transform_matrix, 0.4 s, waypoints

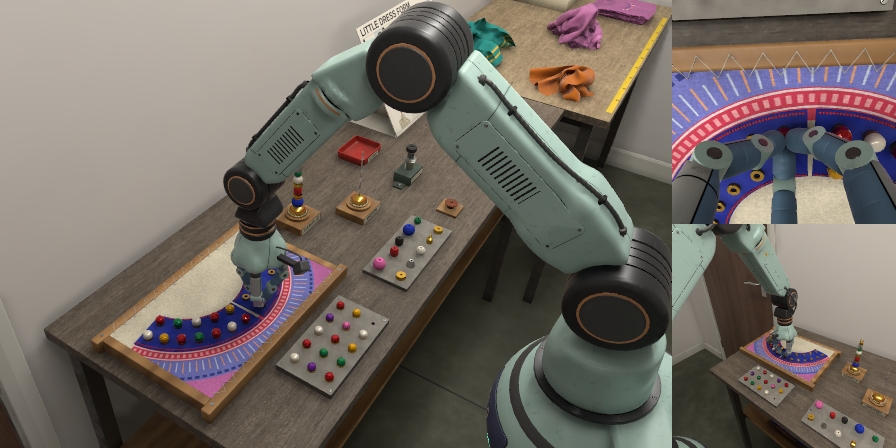R 482 -139 854, -1 0 -100, 81 59 -1, 2, tips 0 -8 146, 9 5 147, -7 4 147. Base. Camera 244 612 1646, 11 -77 -62, -98 -18 5
matrix: -0.591 0.806 -0.013 0.482 0.806 0.592 0.000 -0.139 0.008 -0.011 -1.000 0.854; gripper: 0.002; thumb: 0.000 -0.008 0.146; index: 0.009 0.005 0.147; middle: -0.007 0.004 0.147
base: 0.000 0.000 0.000

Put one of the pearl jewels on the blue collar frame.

matrix: -0.506 0.862 -0.012 0.466 0.862 0.506 0.001 -0.122 0.007 -0.010 -1.000 0.875; gripper: 0.021; thumb: 0.000 -0.018 0.146; index: 0.016 0.009 0.146; middle: -0.016 0.010 0.146
